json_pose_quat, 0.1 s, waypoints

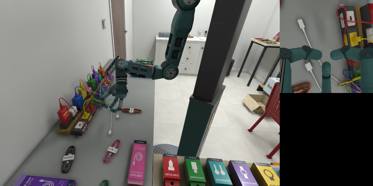R 281 327 86, 21 52 -83, 98 -14 16, 20, tips 0 -18 136, 15 9 137, -16 9 136. Base. Camera -232 718 580, 52 -67 -53, -79 -62 1
{"arm": {"position": [0.281, 0.327, 0.086], "rotation": [0.129, -0.709, -0.642, -0.263], "gripper": 0.020, "thumb": [0.000, -0.018, 0.136], "index": [0.015, 0.009, 0.137], "middle": [-0.016, 0.009, 0.136]}, "base": [0.000, 0.000, 0.000]}

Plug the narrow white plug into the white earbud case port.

{"arm": {"position": [0.252, 0.351, 0.074], "rotation": [0.208, -0.870, -0.441, -0.066], "gripper": 0.019, "thumb": [0.000, -0.018, 0.137], "middle": [-0.016, 0.009, 0.137]}, "base": [0.000, 0.000, 0.001]}
